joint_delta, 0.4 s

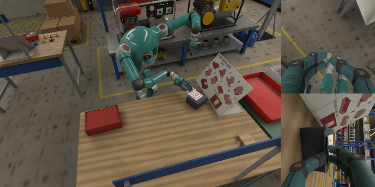R joints 83 38 -74 107 -10 -84 92, 629 -28 886, 97 3 -26, 26 1 97, 0, tips 0 -6 144, 12 6 146, -12 6 146. L joints 100 96 -63 126 -75 90 -10, 398 297 963, 1 0 -100, 41 -91 0, 8, tips 0 13 145, 12 -11 147, -12 -12 147. Torso joints 409. Base. Camera 1055 -844 1812, -54 41 -73, 67 74 -8

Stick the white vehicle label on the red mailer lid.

R536517528537553473469500t500513494i500486494m500488495 L498499499500498498500501t500500501i500500500m500500500 T501 B500500500
